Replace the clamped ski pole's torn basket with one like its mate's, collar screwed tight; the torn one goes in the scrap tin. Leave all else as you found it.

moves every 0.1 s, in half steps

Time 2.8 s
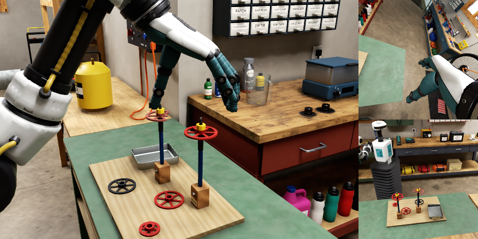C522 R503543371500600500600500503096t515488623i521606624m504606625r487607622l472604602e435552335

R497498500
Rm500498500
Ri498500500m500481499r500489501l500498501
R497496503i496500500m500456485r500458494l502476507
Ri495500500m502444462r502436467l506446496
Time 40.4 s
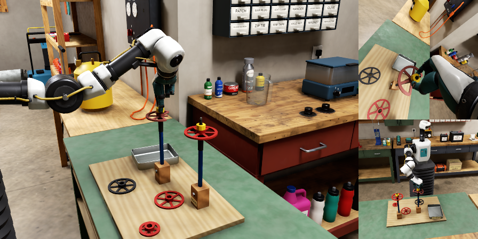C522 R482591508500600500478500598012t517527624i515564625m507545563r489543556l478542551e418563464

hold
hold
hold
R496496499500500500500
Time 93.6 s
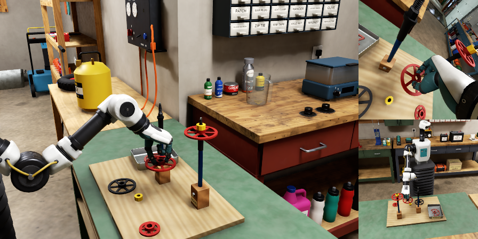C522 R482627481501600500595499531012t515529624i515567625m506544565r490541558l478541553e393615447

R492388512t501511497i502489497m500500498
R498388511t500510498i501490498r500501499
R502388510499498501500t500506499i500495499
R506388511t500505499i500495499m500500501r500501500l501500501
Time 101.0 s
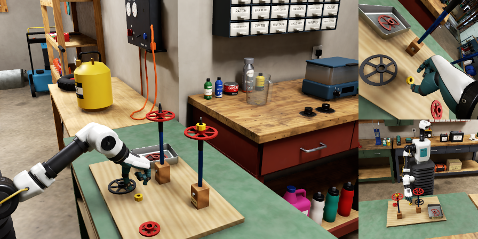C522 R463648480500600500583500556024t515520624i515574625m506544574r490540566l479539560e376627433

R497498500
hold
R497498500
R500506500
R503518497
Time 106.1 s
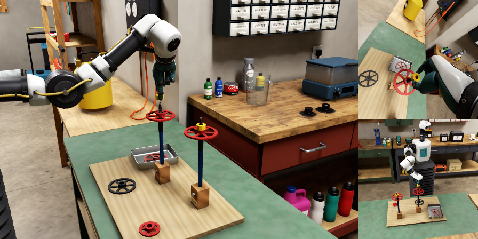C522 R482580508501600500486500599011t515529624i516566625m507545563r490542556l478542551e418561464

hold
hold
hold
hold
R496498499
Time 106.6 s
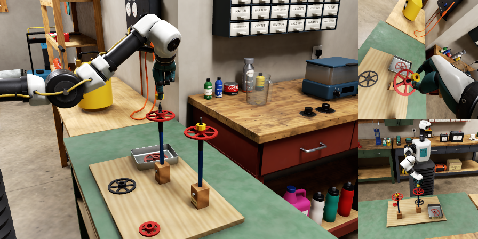C522 R482580509501600500486500599011t515529624i516566625m507545563r490542556l478542551e418561465

Rt503516495r500501500
hold
hold
R496504499499500501500
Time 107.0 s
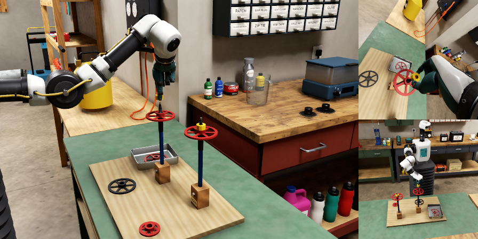C522 R482580509501600500486500599011t517529624i516566625m507545563r490543556l478542551e418561464

R496512499
R496520499
R497524500
R496526499
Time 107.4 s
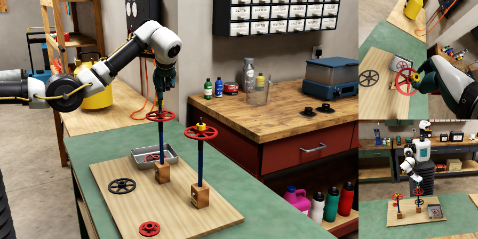C522 R482585508500600499486501599011t517529624i516566625m507545563r490543556l478542551e418564464

R496522499
R496518499
R496512502
R496508502t500515495
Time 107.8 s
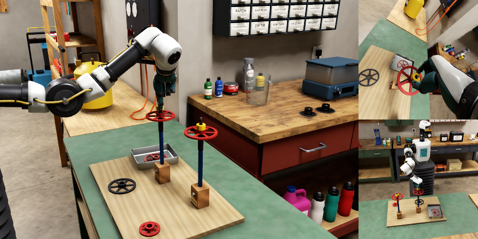C522 R482589508500600499486501599011t517529624i516566625m507545563r490543556l478542551e417567464

R496504502
hold
R494498500
hold
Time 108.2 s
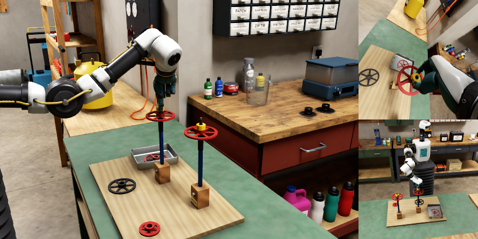C522 R482590508500600500486500599011t516529624i516565625m507545563r490543556l478542551e417568463

hold
R496498502500528500500
R496498502500556500500t502517495i502484495
R494498500500572500500
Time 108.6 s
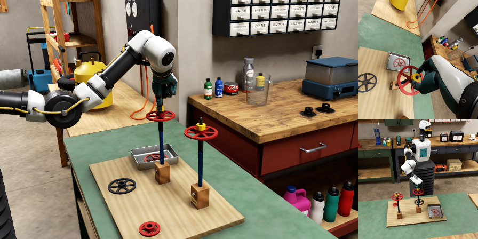C522 R482590508500600500512500599011t515529624i516565625m507545563r490543556l478542551e416575463

R496498502500586500500
R496498502500600500500
R496498502499610499500
R496498502499612499500
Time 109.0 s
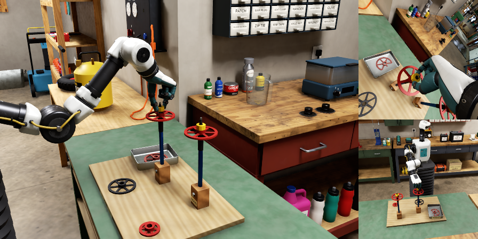C522 R482590508499600500574500568011t515529624i515565625m507545563r490543556l478542551e408588467

R496498502499612499500
R496498502497612500500
R496500502497612500500
R497500503497612500500
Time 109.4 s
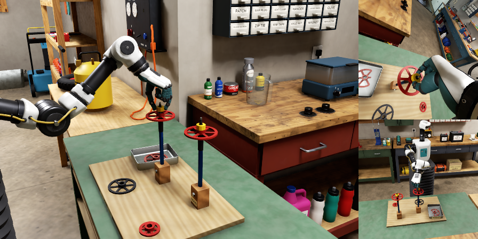C522 R482590508499600500600501494011t515529624i515565625m507545563r490543556l478542551e399588480

R497498503499608499500
R496498502499604499500
R496498502497586500500
R496498502497564500500t505518495
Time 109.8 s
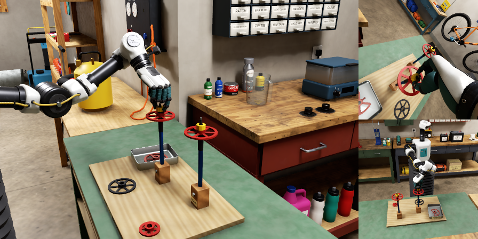C522 R482590508500600500578501437011t514529624i515565625m507545563r490543556l478542551e400576486

R497498503499548499500
R499498501500544500500
R499498501500544500500
R497498500500532500500
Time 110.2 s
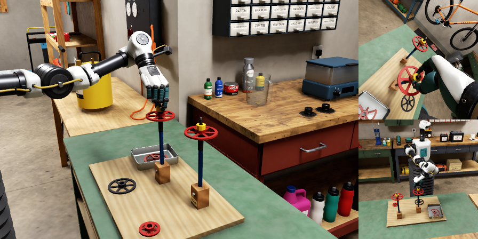C522 R481590508500600500550500413011t515529624i515565625m507545563r490543556l478542551e402562488

R497498500500514500500
hold
hold
R497496500500500500500
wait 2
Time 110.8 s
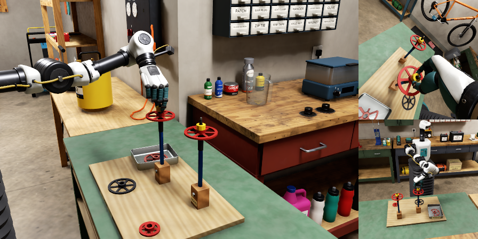C522 R481590508500600500547500412011t515529624i515565625m507545563r490543556l478542551e403558488

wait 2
R497498500t502509498i501492498
R497500500500496500500t499500500i500499500
R499500501500480500500t500498500i500502500
R499498501500464500500t500496500i500504500
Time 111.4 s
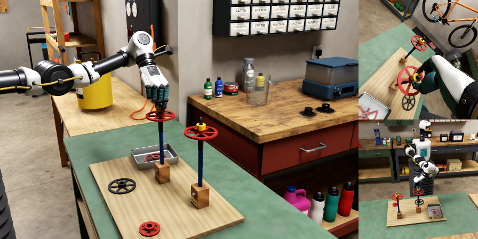C522 R482590508500600500552500414013t515527624i515567625m507545563r490543556l478542551e402561488

R497498500500456500500
R496496499500456500500
R494496497500446500500t500498500m500499504r500498503l500499503
R496496499500426500500i500501500m500499506r500497504
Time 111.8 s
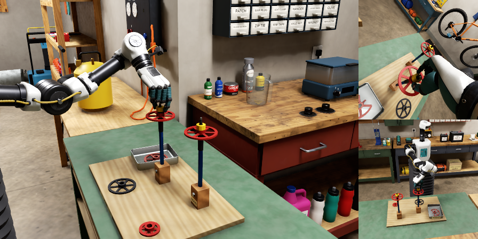C522 R482591508500600500577500437018t515524624i515570625m507545563r490543556l478542551e400576487

R497496500500410500500r500498507l501498506
R497496500500404500500m500500506l501499503
R497494500500400500500m500500506r500500503
R497494500500398500500m500500502r500500502l500500502
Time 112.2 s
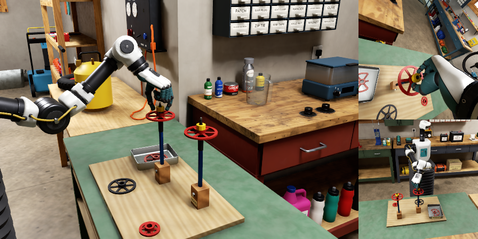C522 R482591508499600500600501499019t515523624i515571625m507544571r490541563l478540556e399588480

R497496500500398500500m500500502r500500502
R497496500500398500500m499500502r500500502
R496496499501400501500r500500502l500500502
R496494499501398501500
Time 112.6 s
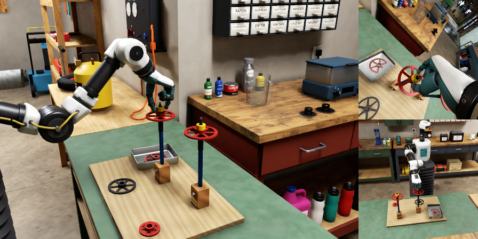C522 R482590508500600499575501566019t515523624i515571625m506543574r490541565l478540558e406589470

R497496500501398501500
R497496500501400501500l501500501
R497496500501406501500
R497494500501428501500
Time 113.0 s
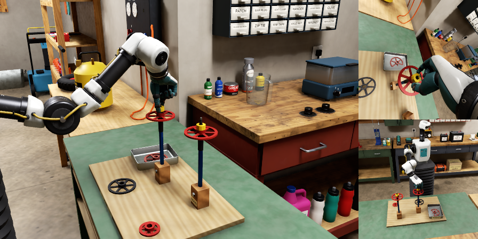C522 R482590508500600499513501599019t515523624i515571625m506543574r490541566l479540559e415578463

R496494499501446501500
R494496500500454500500
R497496500500456500500
R496496502500470500500
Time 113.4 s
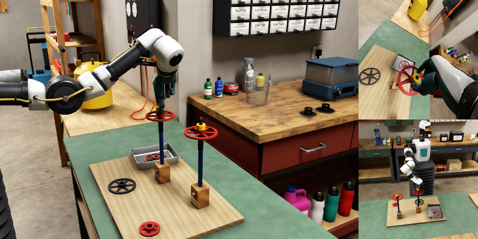C522 R482590508499600499477500597019t515523624i515571625m506543574r490541566l479540560e418563464

hold
hold
hold
R496496499t500504500i500496500
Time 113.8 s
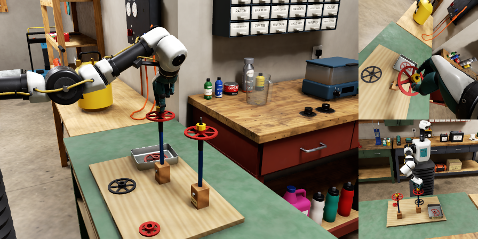C522 R482590508499600499472500596019t515523624i515571625m506543574r490541566l479540560e418559465

R496496499501502499500
Rt500504500
R494496500500502500500t500504500i500496500
R494496500t500499500i500496500
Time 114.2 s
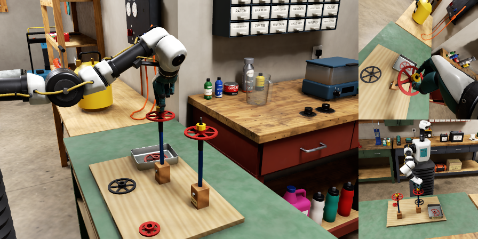C522 R482590508500600500473500596014t515527624i515568625m506543574r490541566l479540560e418560464

R494496500500504500500t501500500i499500500
R494498500500522500500t501507498i501494498m500500499r500500499l500500499
R496498499500540500500t502515496i502488496m501500497r500500497l500500497
R496498499500548500500t502519495i503483495
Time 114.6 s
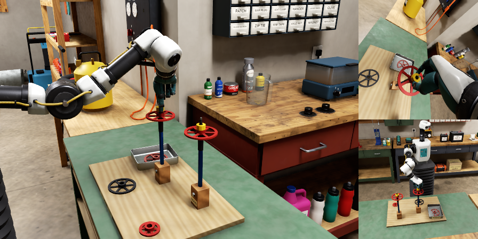C522 R482590508500600500487500599012t514527624i516566625m506544573r490541565l479540559e417569463

R494496500500550500500m500500497r500500497
R494496500499566499500t503511497i501489497m500500497r500500497l501501498
R496496502499588499500t503506499i499494499m500500497l501501498
R496496502500598500500t504508498i500492498m500500497r500500497l501501498
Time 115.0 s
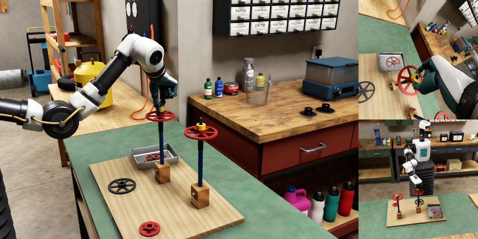C522 R482590508500600500535500594011t513528624i516566625m507544569r490540561l479540555e412583463

R496498502500600500500t504511498i501490498m500500497r500500497l500500498
R496498502499602501500t504513497i502488497m500500497l500500498
R496498502497602500500t504515496i502487496m500500497r500501497l500500498
R496498502497602500500t504516496i502484495m500500497l500501498
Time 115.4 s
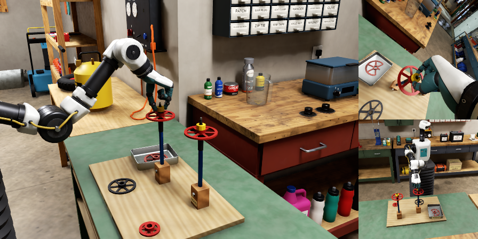C522 R482590508499600500592500538011t514529624i516566625m507544565r490541558l479541553e403590473

R496498502497600500500t504517495m500501498
R497498503497600500500m500501498r500501499l500501499
R497498503497602500500
R497498503497600500500
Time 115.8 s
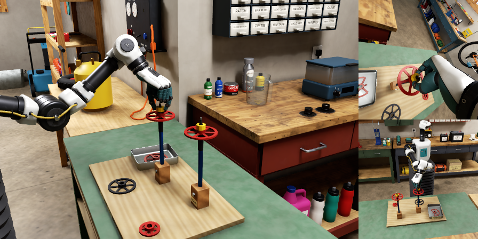C522 R482590508499600501597501476011t514529624i516565625m507545563r490542557l478542552e398585483

R497496503497596500500r499501499l500500499
R499496501497580500500
R497496500497560500500
R497496500500548500500
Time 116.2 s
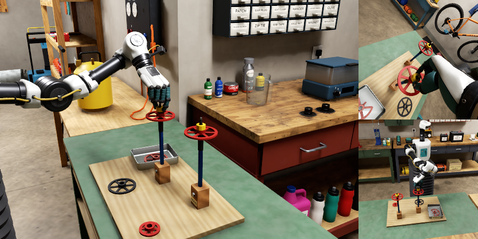C522 R481590508500600500565500424011t514529624i516565625m507545563r489543556l478542551e401571487

R499496501500544500500
R497496500500538500500
R497496500499522501500t506517495
hold
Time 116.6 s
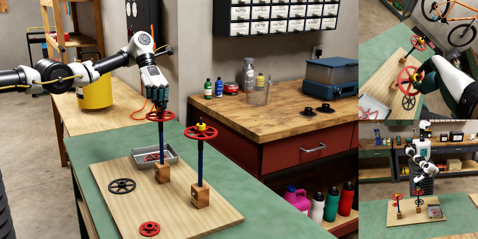C522 R482590508500600499547500412011t513529624i516565625m507545563r489543556l478542551e403558488

hold
hold
R497496500500500500500
hold
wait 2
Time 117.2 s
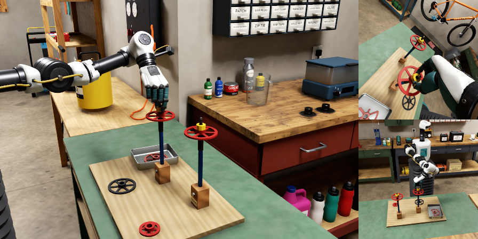C522 R482590508500600499547499412011t514529624i516565625m507545563r489543556l478542551e403557488

Rt505513497i501488497
R497496500501496501500t502504499i500496499
R497496500501480501500t500499500i500501500
R497498500500464500500t500497500i501503500
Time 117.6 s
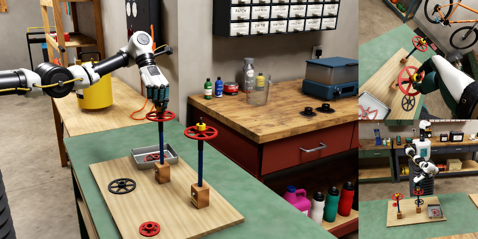C522 R482590508500600500555500416014t514527624i515567625m507545563r489543556l478542551e403561488

R496498499500456500500t500497500i501503500
R496496499499456501500
R496496499499446501500t500497500m500500501
R494496500500426500500t501498500m500499505r501498503l500499501
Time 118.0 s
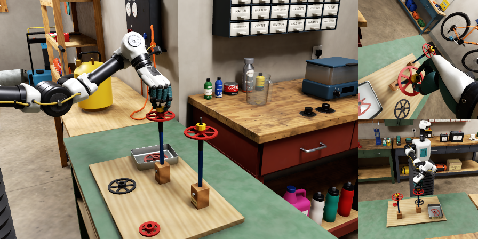C522 R482590508499600500577500436017t513525624i516569625m507545563r489543556l478542551e400575487

R494498500500410500500i499501500m500499506r500498506l501498505
R497496500500402500500m500500506r500499505l501498504
R499496499500400500500t501499500m500500506r500500503l501499506
R499496499500400500500m500500505r500500502
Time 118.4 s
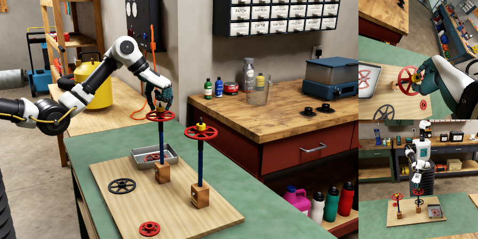C522 R482591508499600499600501508019t515523624i515571625m507544571r490541561l478539556e399588480

R497496500500400500500m500499504r500500502l500500504
R497496500503398500500m500500502r500500502l500500502
R497496500501398501500r500500502
R496496499500398500500r500500502
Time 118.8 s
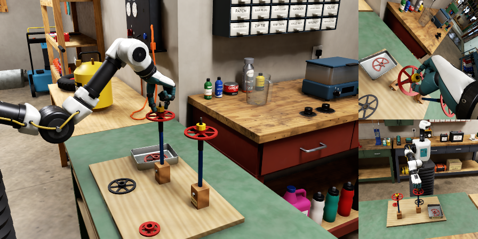C522 R482591508500600499569501573019t515523624i515571625m507543574r490541564l478539559e406589469

R496496502501398501500r500500502l501500501
R497496500501398501500
R497494500501408501500
R496494499501428501500
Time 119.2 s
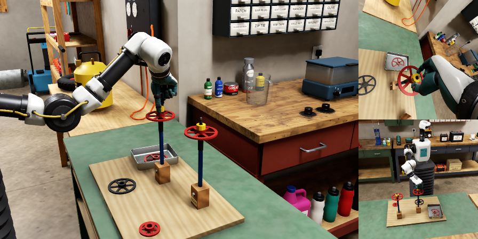C522 R482591508500600499514501599019t515523624i515571625m507543574r490541566l479539560e415578463

R496496499501446501500
R496496499500454500500
R496496502500456500500
R496494502500470500500
